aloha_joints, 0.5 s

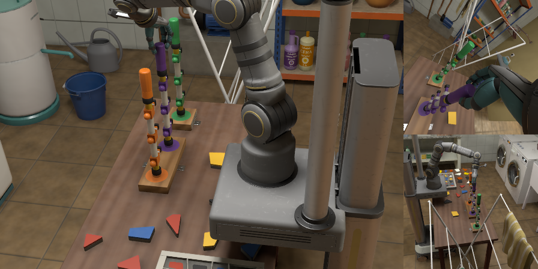R joints 37 14 14 90 -41 81 101, 391 -275 368, 0 0 -100, -44 -90 0, 32, tips 12 17 104, 19 61 105, 5 61 105. Torso joints 588. Base. Camera -20 1079 1069, 18 -79 -58, -98 -19 -4
[0.646, 0.248, 0.238, 1.564, -0.715, 1.416, 1.756, 0.39, 0.012, 0.017, 0.104, 0.019, 0.061, 0.105, 0.005, 0.061, 0.105, 0.588, 0.000, 0.000, 0.000]

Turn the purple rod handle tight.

[0.782, -0.064, 0.124, 1.926, -0.252, 0.670, 0.425, 0.40, 0.012, 0.017, 0.105, 0.019, 0.061, 0.105, 0.006, 0.061, 0.105, 0.588, 0.000, 0.000, 0.000]
